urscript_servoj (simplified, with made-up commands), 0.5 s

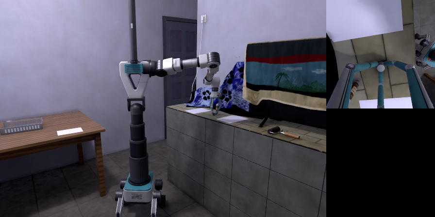R joints 54 109 -84 111 90 -59 -84, 260 -666 920, 0 0 -100, 4 100 0, 21, tips 0 -16 200, 15 9 200, -15 9 200. Torso joints 450. Base. Camera -1641 -315 1403, 97 6 -22, 5 -100 -2
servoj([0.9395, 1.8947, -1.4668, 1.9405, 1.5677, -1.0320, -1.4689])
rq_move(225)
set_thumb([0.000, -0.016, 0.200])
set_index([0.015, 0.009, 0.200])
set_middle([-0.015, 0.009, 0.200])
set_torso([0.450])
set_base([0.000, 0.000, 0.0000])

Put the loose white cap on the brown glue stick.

rq_move(251)
set_thumb([0.000, 0.001, 0.194])
set_index([-0.007, -0.003, 0.191])
set_middle([0.007, -0.003, 0.191])
set_base([0.000, 0.000, 0.0002])
